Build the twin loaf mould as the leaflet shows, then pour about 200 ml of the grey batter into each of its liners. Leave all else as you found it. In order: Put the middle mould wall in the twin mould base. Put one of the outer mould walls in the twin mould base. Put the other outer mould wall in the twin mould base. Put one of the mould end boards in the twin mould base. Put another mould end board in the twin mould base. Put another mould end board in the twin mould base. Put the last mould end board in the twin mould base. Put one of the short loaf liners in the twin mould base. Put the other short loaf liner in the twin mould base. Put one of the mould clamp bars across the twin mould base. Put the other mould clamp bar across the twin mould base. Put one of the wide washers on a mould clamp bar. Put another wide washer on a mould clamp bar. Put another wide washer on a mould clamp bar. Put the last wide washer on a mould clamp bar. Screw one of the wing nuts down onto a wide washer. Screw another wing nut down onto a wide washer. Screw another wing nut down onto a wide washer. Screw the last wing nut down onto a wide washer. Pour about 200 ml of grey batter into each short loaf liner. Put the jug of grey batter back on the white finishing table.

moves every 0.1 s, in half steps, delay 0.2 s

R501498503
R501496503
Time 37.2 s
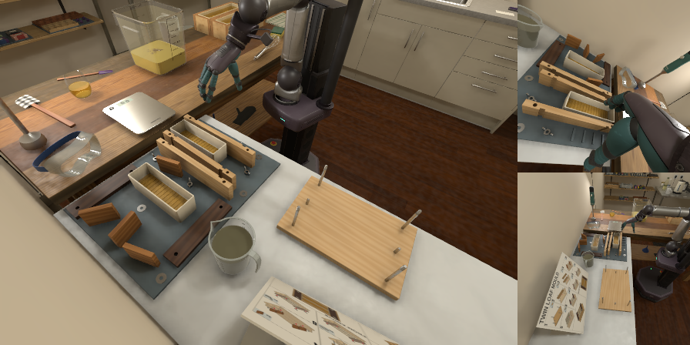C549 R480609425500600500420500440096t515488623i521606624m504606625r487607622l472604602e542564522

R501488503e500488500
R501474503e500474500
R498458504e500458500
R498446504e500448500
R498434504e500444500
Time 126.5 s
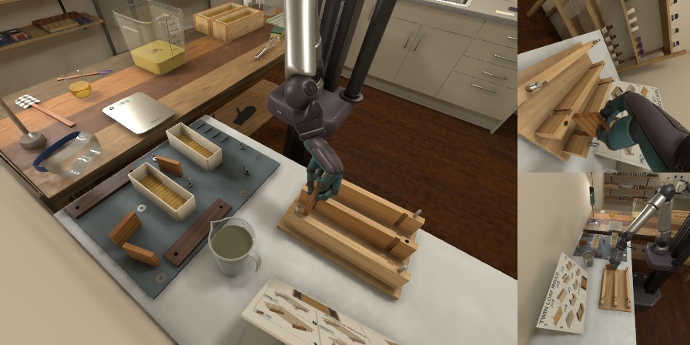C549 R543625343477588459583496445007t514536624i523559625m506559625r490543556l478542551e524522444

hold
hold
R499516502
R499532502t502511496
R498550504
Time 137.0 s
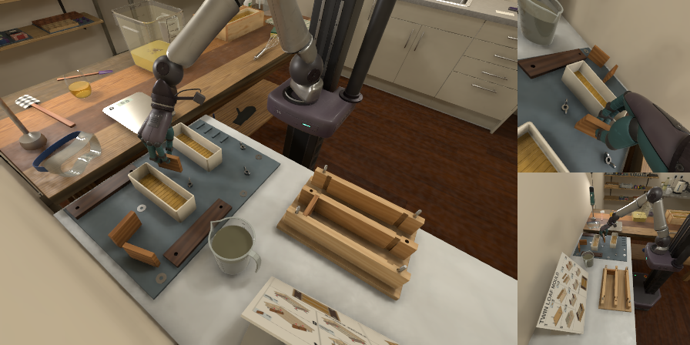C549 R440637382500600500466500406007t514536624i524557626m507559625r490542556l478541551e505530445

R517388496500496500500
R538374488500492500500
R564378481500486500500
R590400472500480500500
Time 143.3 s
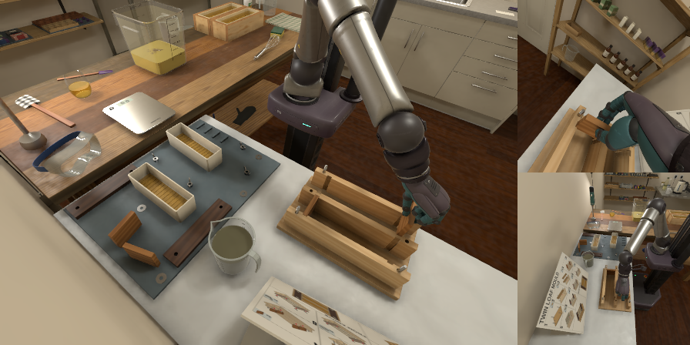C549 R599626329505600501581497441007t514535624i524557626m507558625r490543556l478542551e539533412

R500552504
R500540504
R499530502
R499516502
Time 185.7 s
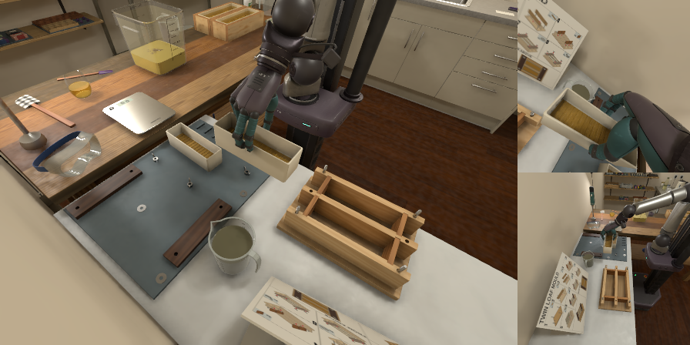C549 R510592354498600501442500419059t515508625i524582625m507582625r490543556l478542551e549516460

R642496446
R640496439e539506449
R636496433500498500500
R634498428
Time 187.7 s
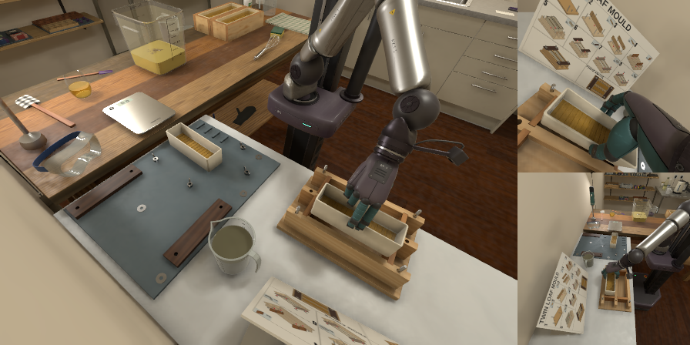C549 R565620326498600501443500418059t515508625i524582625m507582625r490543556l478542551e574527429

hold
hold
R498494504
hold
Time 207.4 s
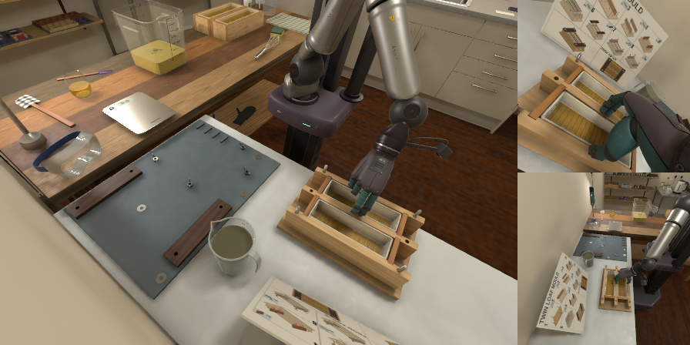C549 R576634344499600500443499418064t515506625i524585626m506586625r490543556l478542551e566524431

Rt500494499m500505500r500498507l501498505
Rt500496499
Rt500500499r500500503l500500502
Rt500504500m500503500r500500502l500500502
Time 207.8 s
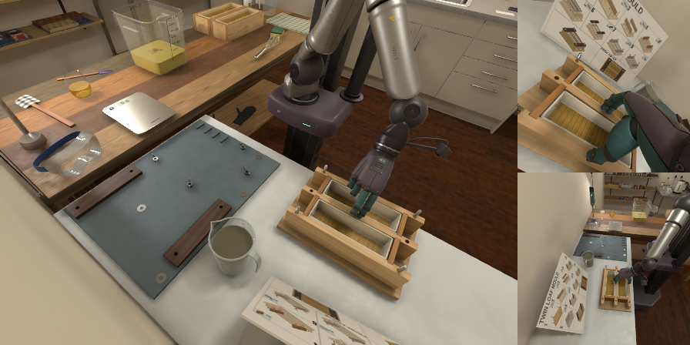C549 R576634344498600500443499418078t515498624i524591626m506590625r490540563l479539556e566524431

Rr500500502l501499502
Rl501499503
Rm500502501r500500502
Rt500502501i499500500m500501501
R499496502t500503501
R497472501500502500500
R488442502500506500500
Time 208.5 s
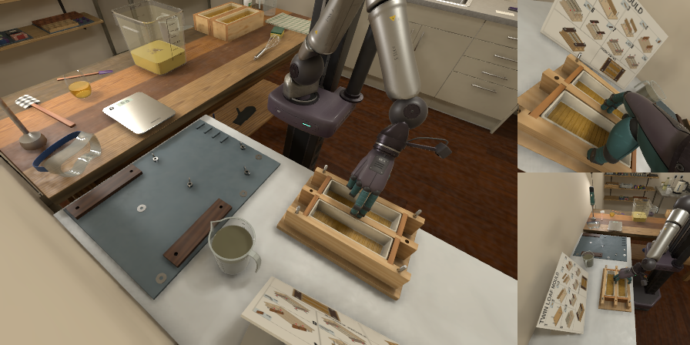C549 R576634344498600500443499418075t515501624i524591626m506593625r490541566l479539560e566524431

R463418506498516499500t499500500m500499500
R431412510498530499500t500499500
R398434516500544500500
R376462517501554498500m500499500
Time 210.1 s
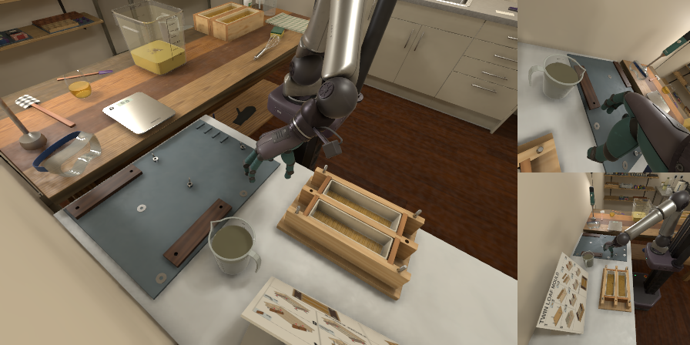C549 R508619352500600501400500497074t515502625i523591626m506592626r490541566l479539560e553523429

R352498523499540502500
R352498523500538500500
R352498523500534500500
R352498523500532500500
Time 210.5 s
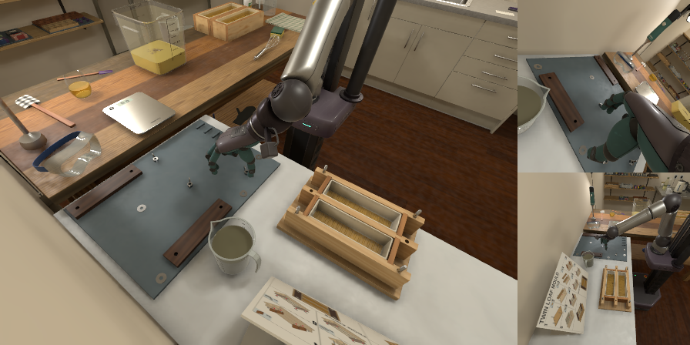C549 R485619355500600501402500520074t515502625i523591626m506592626r490541566l479539560e548526421

R352498523499530502500
R352500523499528502500
R352500523499526502500
R352500523500524500500
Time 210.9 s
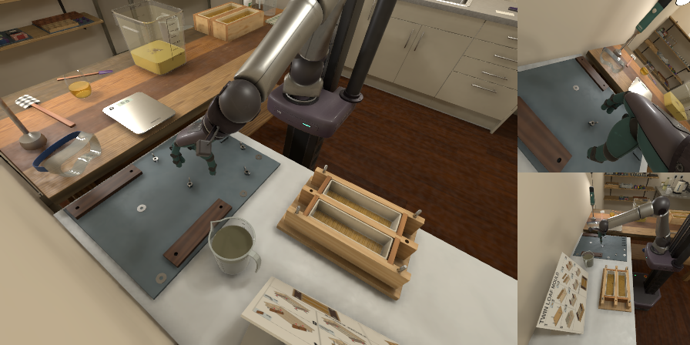C549 R465619358500600501406500535074t515502625i523591626m506592626r490541566l479539560e541531414

R352498523500522500500
R352498523498518499500
R352500523497516501500
R354504522497514501500
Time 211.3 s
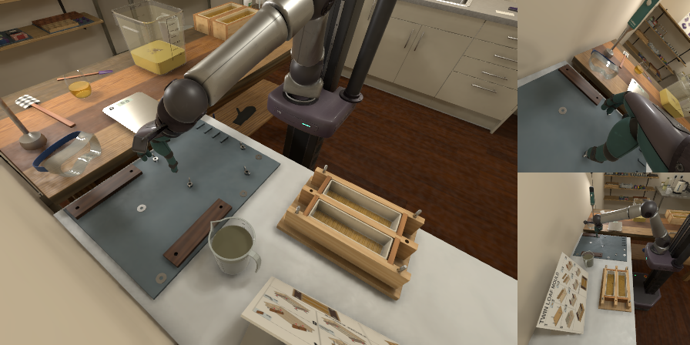C549 R439619361500600501413500549074t515502625i523591626m506592626r490541566l479539560e525541406

R356518522499512502500
R363534521499512502500
R382558518499510502500
R407578515499508502500
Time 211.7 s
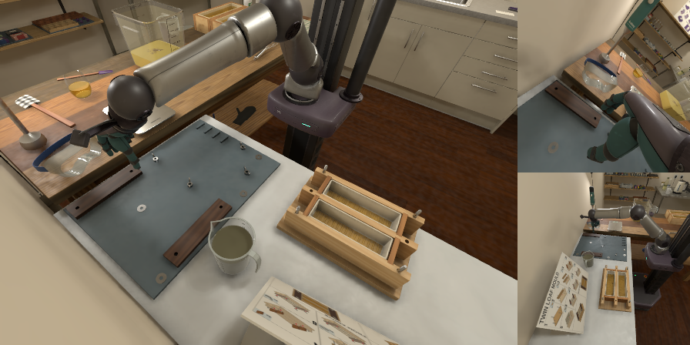C549 R416621364500600501417500555074t515502625i523591626m506592626r490541566l479539560e509553402

R434596512
R458604508500504500500
R478600506
R490588504
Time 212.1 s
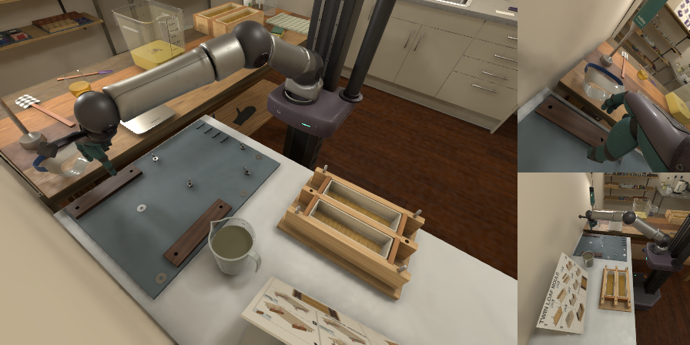C549 R401633366500600501419500559074t515502625i523591626m506592626r490541566l479539560e497567401

R497558503
R499532502
hold
hold
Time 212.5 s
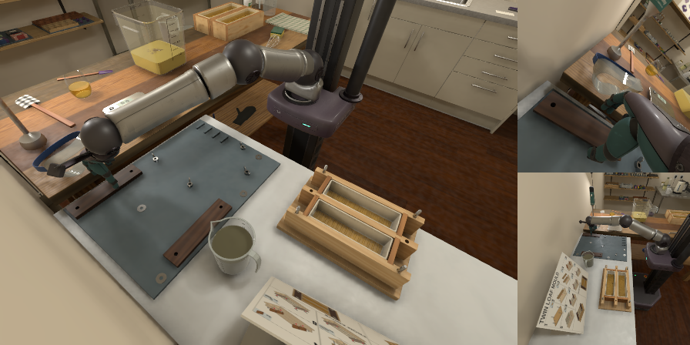C549 R399646366500600501420500559074t515502625i523591626m506592626r490541566l479539560e495573400

hold
hold
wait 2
R504498502
hold
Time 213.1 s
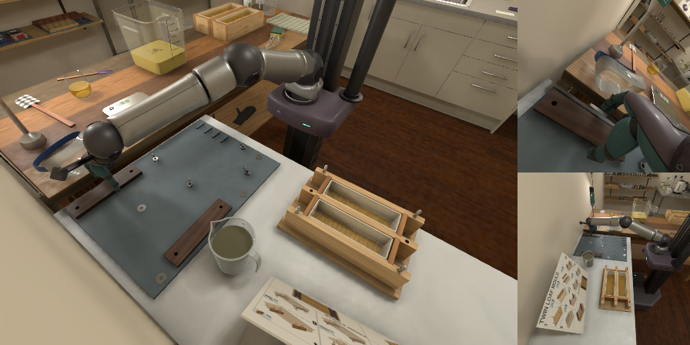C549 R399647366500600501420500559074t515502625i523591626m506592626r490541566l479539560e495573399

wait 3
R501502503t500502500i501496500m500495500
R503506503
R503510503497500501500i500496500m500495500
R503514503t500502500i500497500
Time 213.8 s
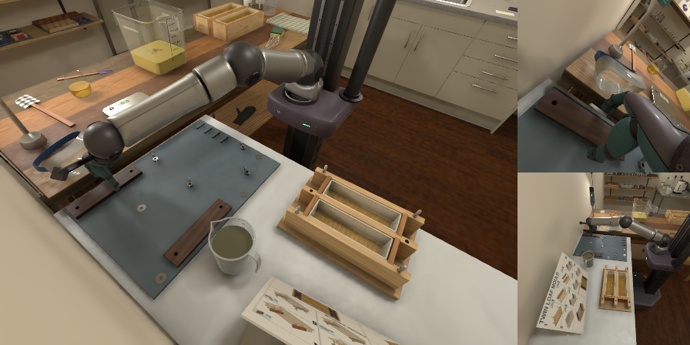C549 R399647366500600501420500559071t515503625i524589626m506589626r490541566l479539560e495573399

R501524503t500502500
R501532503t500502500
R501528503t500502500
R501516503t500502500
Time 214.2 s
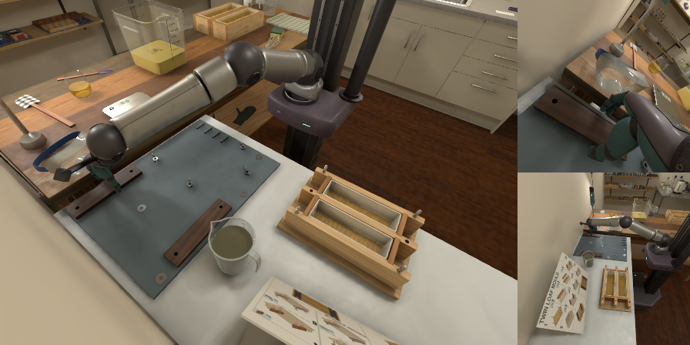C549 R400649366500600500420500559066t515505625i524586626m506586626r490541566l479539560e496573399

Rt500500499i500499500m500498500
Rt500505500i500496500m500496499r500500498l500501499
Rt500501500i500499500m500499499r500499500l500501500
Ri500501500m500501500
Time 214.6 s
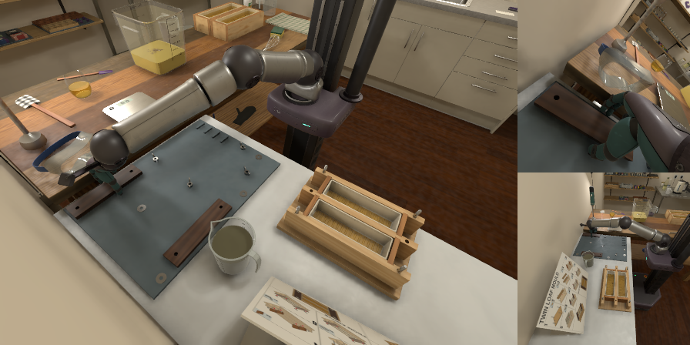C549 R400653366500600500420500559063t515507624i524585626m506585626r490541566l479539560e495575399

Rt500504500i500495500m500495500r500500501l500500501
Rt500504500i500495500m500495500
Ri500495500m500495500
Rt500504500i500495500m500495500
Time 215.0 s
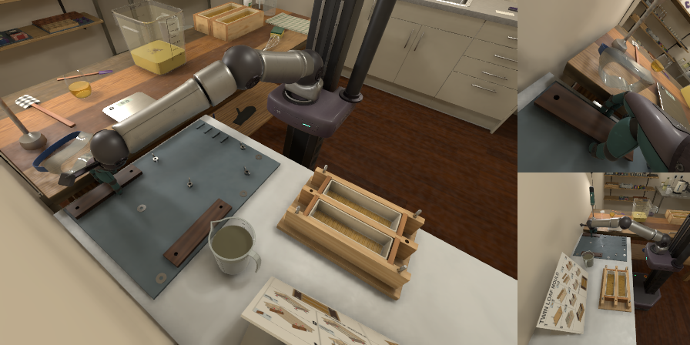C549 R400653366500600500420500559053t515512625i524580626m506580625r490540566l479539560e495575399

Ri500495500m500495500
Rt500504500i500494500m500495500
Rt500502500i500498500m500499500
Rt500510499i499496499m500497499r500500498l500500498
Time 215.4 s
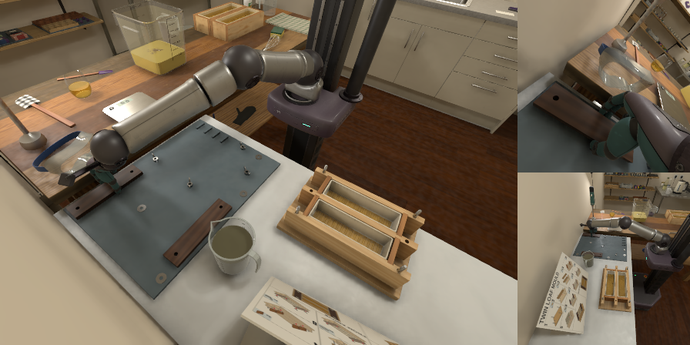C549 R400653366500600500420500559047t515513625i524576626m506576625r490540566l479539560e495575399

Rt501517497i499493498m500494498r500500497
Rt501518497i499492498m500493498l501500497
Rt501519497i499490499m500491498r500500497
R501490503r500500497l501501497
R501482503
R502472501i499490498r500500497l500500498
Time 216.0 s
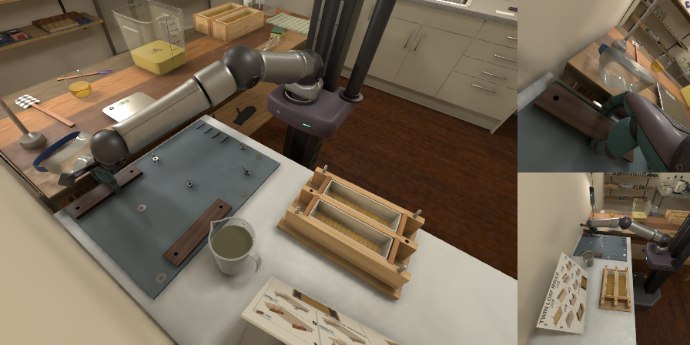C549 R400653366500600500420500559045t515515624i524575626m507575625r491540563l479540557e495575399

R502468501l500500498
R502472501r500500497l500500498
hold
R501492503r499501498l500501498
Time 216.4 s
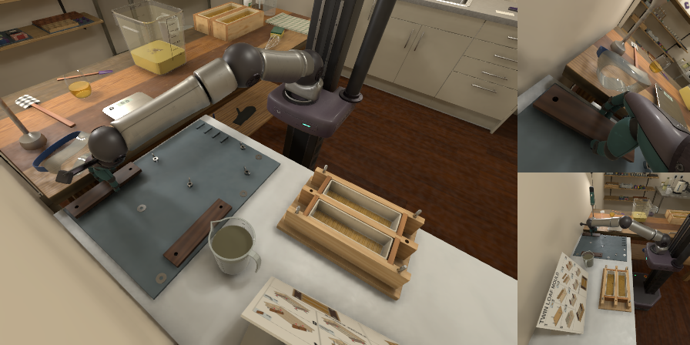C549 R400650366500600500420500559045t515515624i524575626m507575625r491540560l479540554e496573399

hold
hold
R501466503r500501499l500501499
R504432502
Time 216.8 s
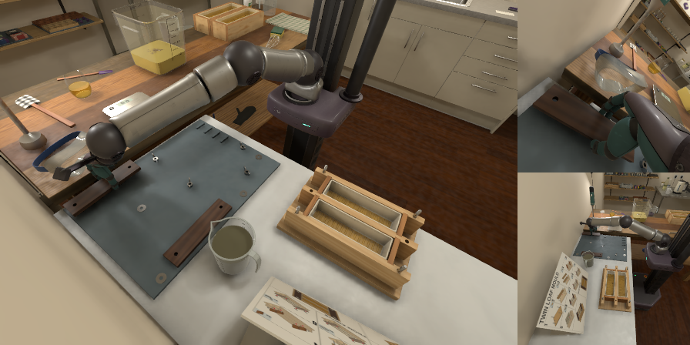C549 R400648366500600500420500559045t515515624i524575626m507575625r490541557l479541552e496573399

R515394500
R532374500t502518497m499491498r500502499
R564374498
R590388497
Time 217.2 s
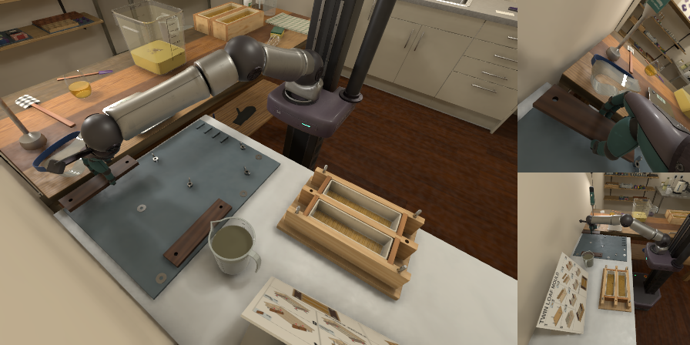C549 R400640366500600500420500559045t515515624i524575626m507575625r490542556l478542551e497569400

R619416495500498500500e593398515
R637444494e601404518
R648470494
R653486492
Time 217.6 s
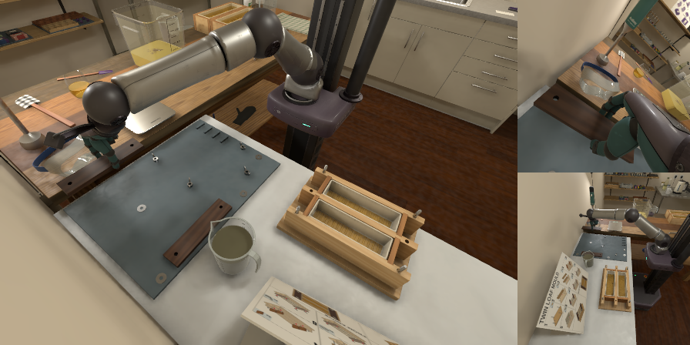C549 R414621365499600499419500559045t516515625i524575626m506575625r490543556l478542551e512550403

R655494493
R655498493
R655498493
R654498495
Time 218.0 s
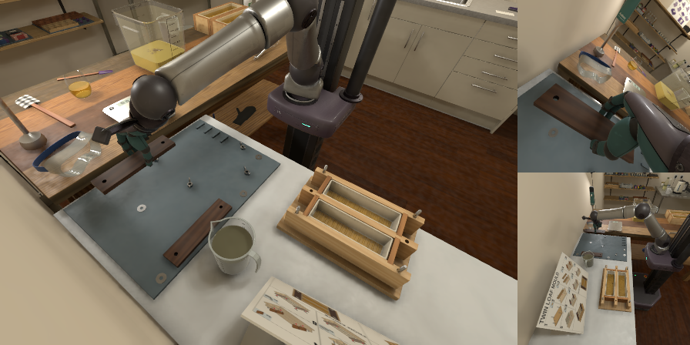C549 R438619363499600499419500559045t516515625i523575626m506575625r490543556l478542551e528539406

R655498493500498500500
R655500493
R655500493
R654498495t500519497
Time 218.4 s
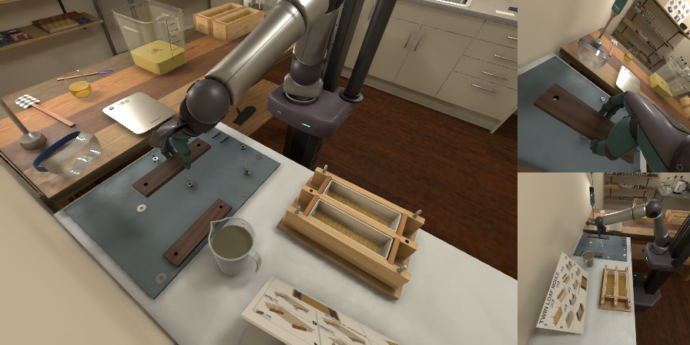C549 R459619362499600499419500559045t516515625i523575626m506575625r490543556l478542551e539534410

R654498495
R654498495
R654498495
R653498492
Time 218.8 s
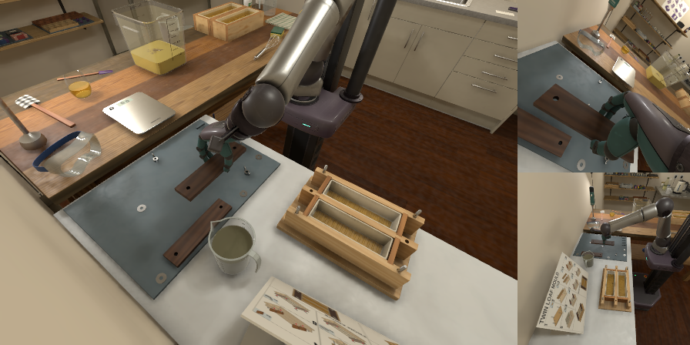C549 R486619360499600499419499558045t515515624i523575626m506575625r490543556l478542551e552528418

R652500494500498500500
R653498492
R654498495
R654498495
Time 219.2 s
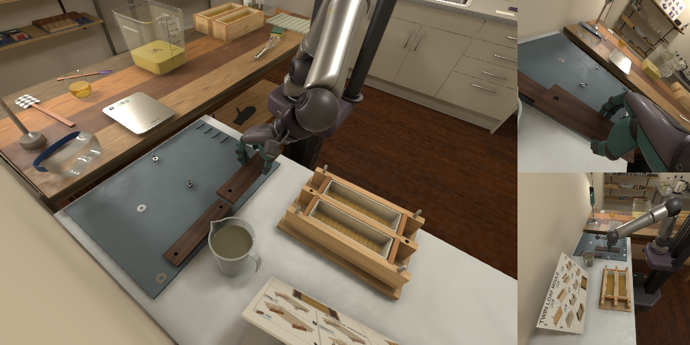C549 R511619359498600499418499558045t515515624i523575626m506575625r490543556l478542551e559527422

R650502493
R639510495
R607526497
R572538500
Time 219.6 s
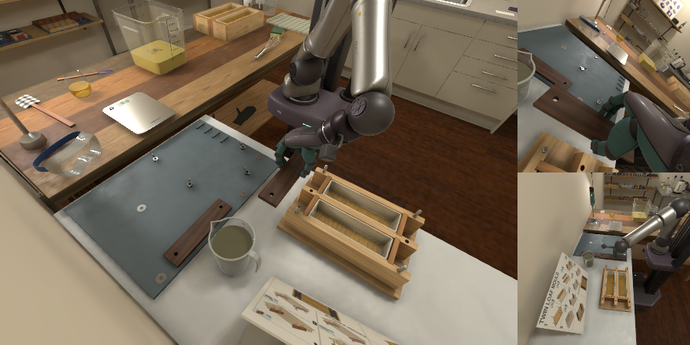C549 R534619357498600499418499557045t515515624i523575626m506575625r490543556l478542551e565527423

R536534502
hold
R506508502
hold
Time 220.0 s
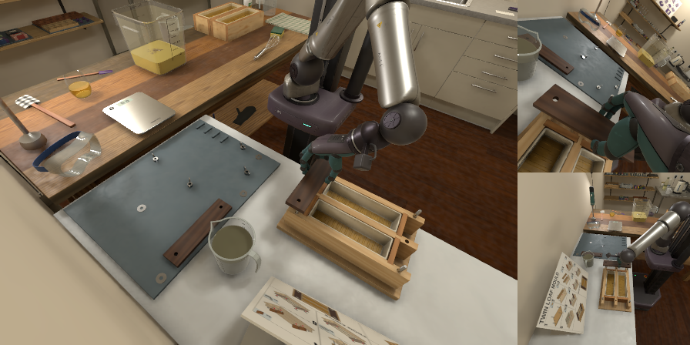C549 R546624357498600499418499557045t515515624i523575626m506575625r490543556l478542551e569529421

hold
hold
R498500504498498499500
R498504504497496501500
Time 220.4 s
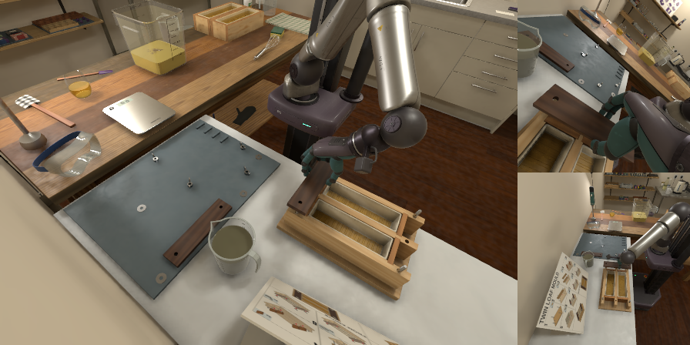C549 R546625357499600499418499557045t515515624i523575626m506575625r490543556l478542551e569530420

R498506506
R498508504
R498508504
R499510502
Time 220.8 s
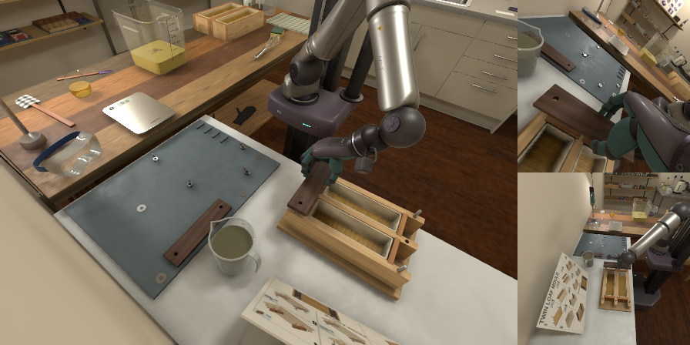C549 R546626357498600498417499556045t515515624i523575626m506575625r490543556l478542551e569529421

R499510502
R499510502
hold
hold
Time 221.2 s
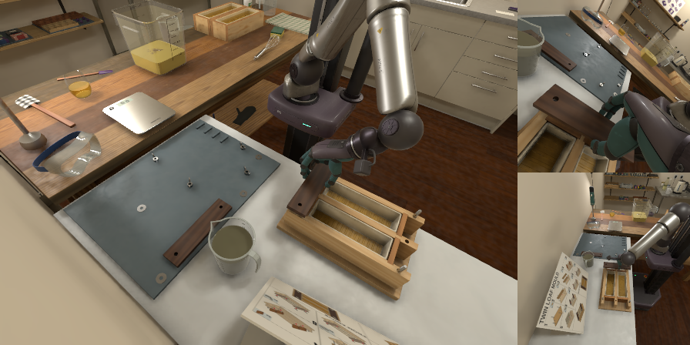C549 R546628357498600498417499556045t515515624i523575626m506575625r490543556l478542551e569530420

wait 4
R498498504
hold
hold
R498506504502502501500
R500512504
R501514503503502499500
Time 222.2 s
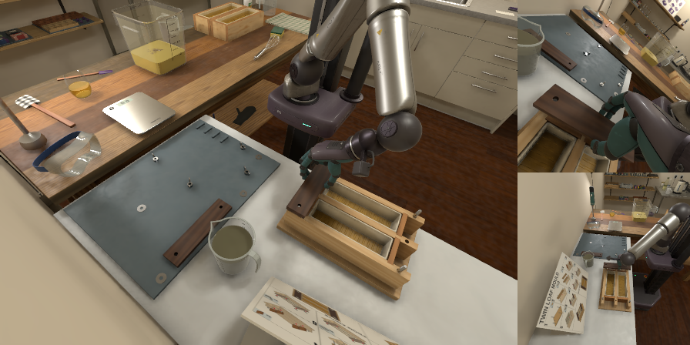C549 R546628357498600498417499556045t515515624i523575626m506575625r490543556l478542551e569530419

R504512502
R502508501
R502506501
R497502503
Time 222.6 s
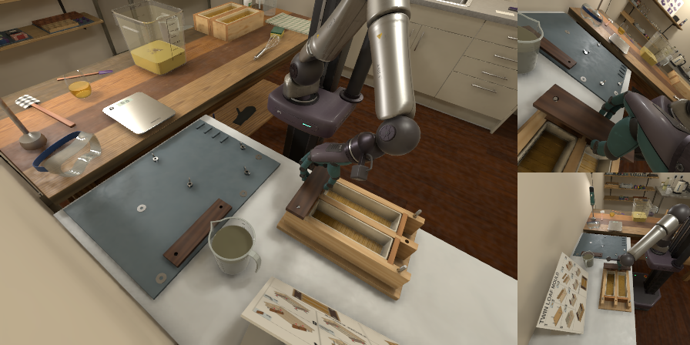C549 R546630357498600500418499557045t515515624i523575626m506575625r490543556l478542551e570531418

R493502506
hold
hold
R498500504
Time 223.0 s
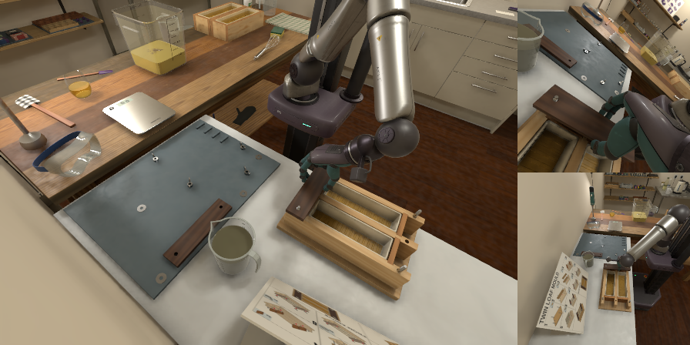C549 R546631357498600500418499557045t515515624i523575626m506575625r490543556l478542551e570531418

R501502503
hold
Rt502519497m500491497
hold
hold
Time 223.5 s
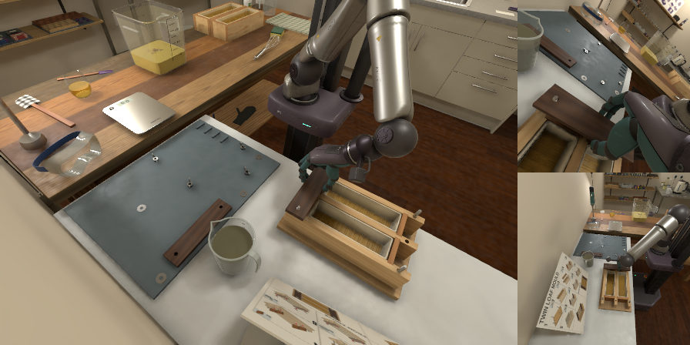C549 R546632357498600500418499557045t515515625i523574625m506575625r490543556l478542551e570531418

R499502502
R499508502
R499512502
R499512502
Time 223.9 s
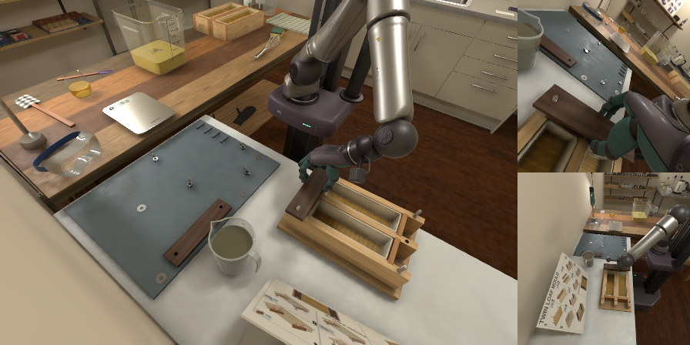C549 R546632357498600500418499557045t515515625i523574625m506575625r490543556l478542551e570532417

hold
R500504504
hold
hold
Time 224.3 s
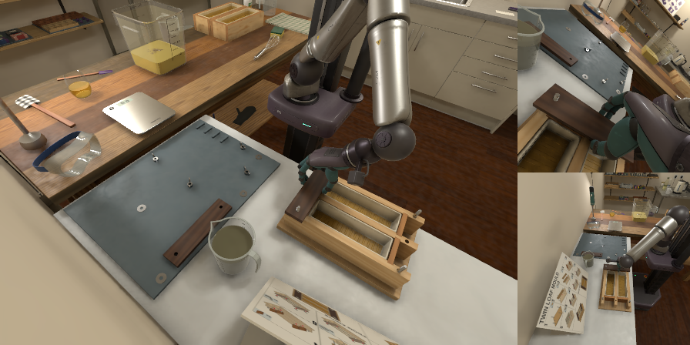C549 R546634357499600500418499557045t515515625i523574625m506575625r490543556l478542551e570532416

hold
Rt501510499i500495499m500496499
Rt500499500i500499500m500499500
Rt500498500i500502500m500502500
Rt500496500i500504500m500504500
R499500502t500495500i500509500m500508500r500499502l500499501
Ri500507500r500496503l501497503
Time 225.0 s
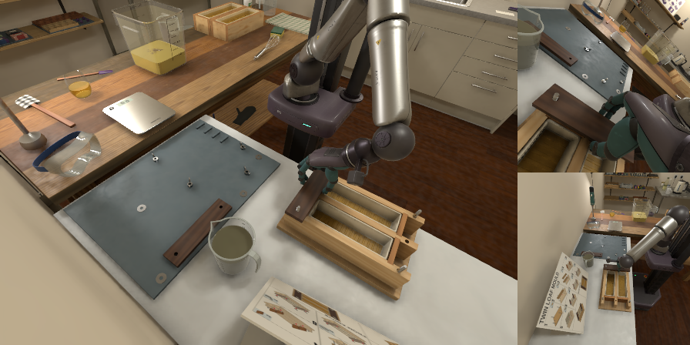C549 R546634357499600500418499557050t515512625i524577625m506577625r490543556l478542551e570532416

Ri500504500r500499505l500499504
Rt500500499r500499504l500499503
Rt500501500r500501505l500501504
Rt500502500l501499504
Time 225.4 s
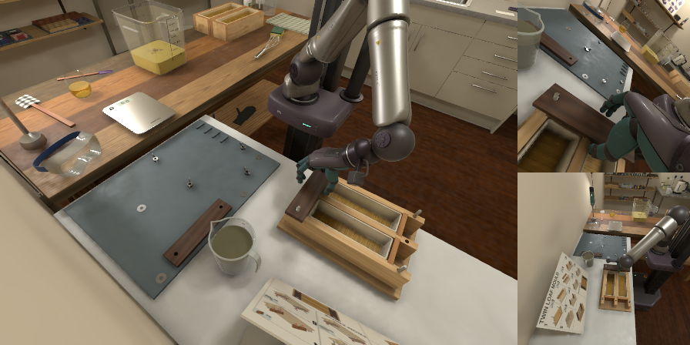C549 R546634357498600500418499557060t515508625i524583625m506583625r490541560l478540554e570532416

Rr500500503l501499504
hold
Rt500501500r500500502
Rr500499501
hold
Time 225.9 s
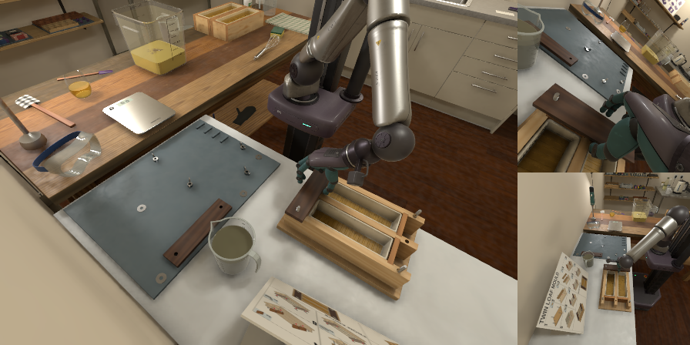C549 R546634357498600500418499557058t515510624i524583625m506583625r490541566l479539560e570532416

R497482501t500499500i500502500m500502500
R494452500
R474426496
R443414487t500499500
R408426477
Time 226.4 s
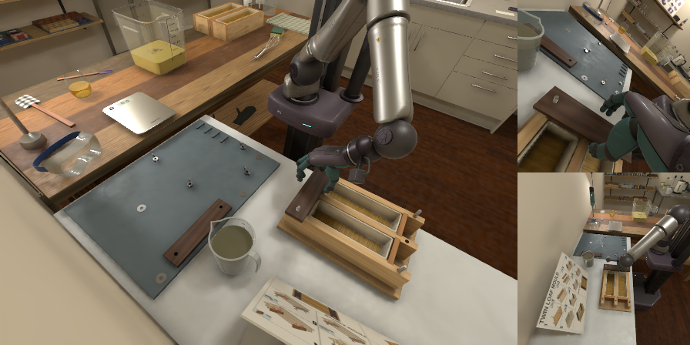C549 R545629357498600500418499557060t515509624i524585625m506585625r490540566l479539560e569531418

R381450468
R366474462
R358490460
R354496461500502500500
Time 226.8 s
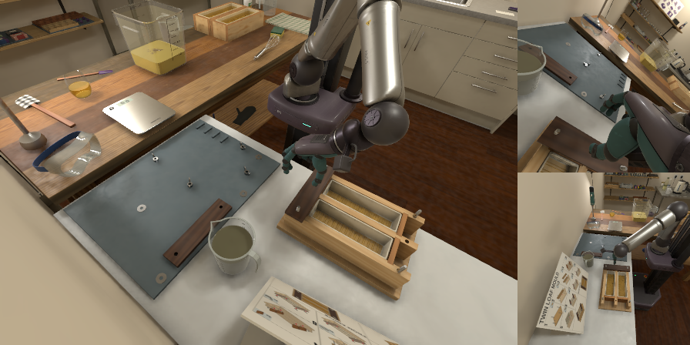C549 R529620352499600500418499557061t515509624i524585625m506585625r490540566l479539560e564530418

R354498461
R352498460
R354500461500500500500e435538443
R356508461
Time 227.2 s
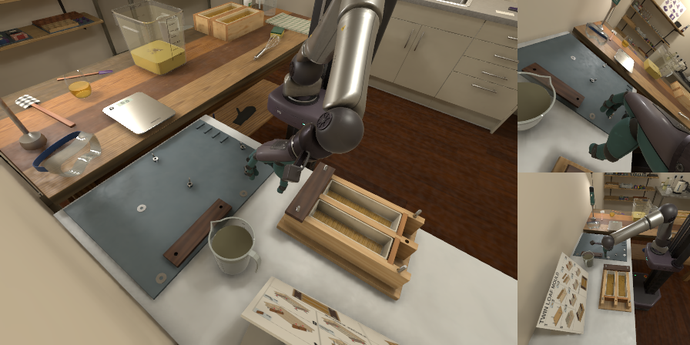C549 R507619345499600500418499557061t515509624i524585625m506585625r490540566l479539560e557534409

R358522462
R369544465498500499500
R389566471
R415586480
